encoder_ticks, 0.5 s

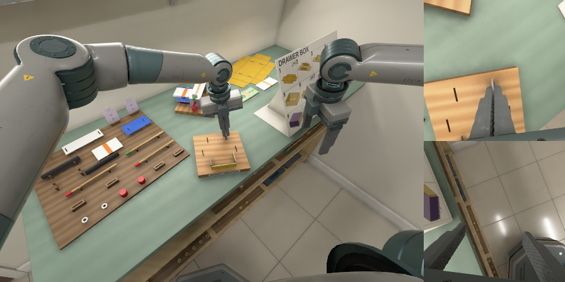R joints 110 72 -112 129 -93 94 -29, 444 -435 125, -2 -21 -98, -100 9 0, 100. L joints 96 -6 -108 74 -76 65 72, 596 -190 55, -1 -15 -99, -8 -98 16, 2. Torso joints 654. Base. Camera 131 -22 576, 63 -16 -76, -24 -97 0
3304,2863,769,3512,989,3120,1715,100,3136,1977,817,2885,1179,2788,2864,2,654,0,0,2048

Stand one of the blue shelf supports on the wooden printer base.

3304,2863,769,3511,989,3120,1715,100,3133,1975,814,2878,1182,2795,2858,0,654,0,0,2048
